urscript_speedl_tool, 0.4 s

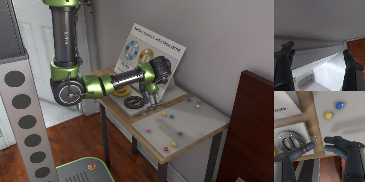R 48 693 952, 0 100 1, 46 1 -89, 22, tips 0 -20 130, 12 19 131, -12 19 131. L -303 490 1813, 9 66 75, 16 73 -66, 126, tips 0 75 145, 12 -74 147, -12 -74 147. Base. Camera 749, 0 54 84, 100 1 0

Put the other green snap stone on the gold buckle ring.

speedl(in_tool([0.076, 0.228, 0.004, 0.01, -0.01, 0.27]), a=5) # right
rq_move(211) # right
set_thumb([0.000, 0.000, 0.000]) # right
set_index([0.000, 0.000, 0.000]) # right
set_middle([0.000, 0.000, 0.000]) # right
speedl(in_tool([0.000, 0.000, 0.000, 0.00, 0.00, 0.00]), a=5) # left
rq_move(0) # left
set_thumb([0.000, 0.000, 0.000]) # left
set_index([0.000, 0.000, 0.000]) # left
set_middle([0.000, 0.000, 0.000]) # left
set_base([0.000, 0.000, 0.000])
